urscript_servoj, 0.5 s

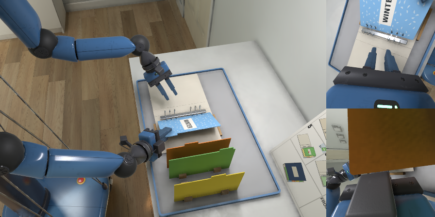R joints -16 14 48 93 -37 -42, 572 61 71, 54 77 -35, 12 -48 -87, 6. L joints 13 7 78 28 -61 88, 579 234 78, 50 -31 -81, -84 -39 -37, 26. Torso joints 830. Camera 602 -488 888, -5 63 -78, 100 4 -3
servoj([-0.2748, 0.2461, 0.8346, 1.6279, -0.6382, -0.7314]) # right
rq_move(240) # right
servoj([0.2236, 0.1282, 1.3685, 0.4914, -1.0711, 1.5323]) # left
rq_move(183) # left
set_torso([0.830])

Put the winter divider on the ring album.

servoj([-0.2771, 0.2446, 0.8348, 1.6308, -0.6363, -0.7336]) # right
rq_move(132) # right
